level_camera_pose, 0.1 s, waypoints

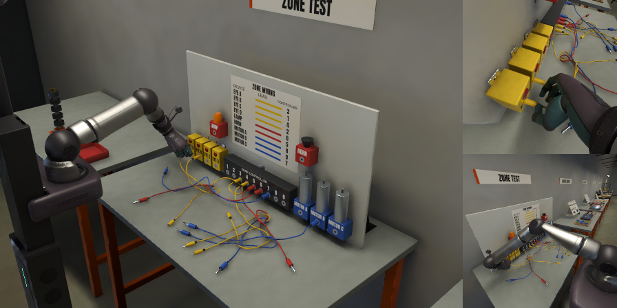R -227 1014 2042, 23 89 39, 62 17 -76, 8, tips 17 31 106, 18 63 108, 7 43 74, -10 40 65, -22 40 58. Base. Camera 1077, -1 45 89, 100 2 0
R443754761523589539562517424008t500500500i500500500m500500500r500500500l500500500 B500500500

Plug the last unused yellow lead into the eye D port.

R443750751519589541571516432011t500498500i499502500m500500499l500500501
